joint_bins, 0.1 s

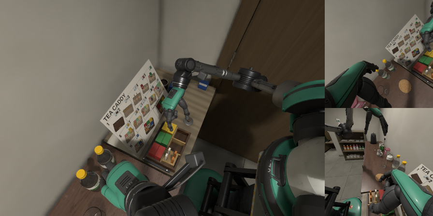R joints 51 42 -38 102 102 -84 -5, 404 -76 280, -48 26 -84, 46 89 2, 45, tips 15 5 124, 15 88 126, 6 44 74, -10 40 66, -21 39 59. L joints 60 54 -25 125 69 -103 34, 429 205 401, 0 0 -100, -96 27 0, 96, tips 15 12 123, 21 -106 124, 4 -106 125, -13 -107 122, -28 -104 102. Torso joints 328. Base. Camera 346 254 848, 21 -53 -82, -90 -42 4

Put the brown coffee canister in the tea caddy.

120 138 133 132 124 137 132 120 128 128 128 128 128 128 128 128 128 128 128 128 128 128 128 128 128 128 128 128 128 128 255 128 128 128 128 128 128 128 128 128 128 128 128 128 128 128 128 128 128 128
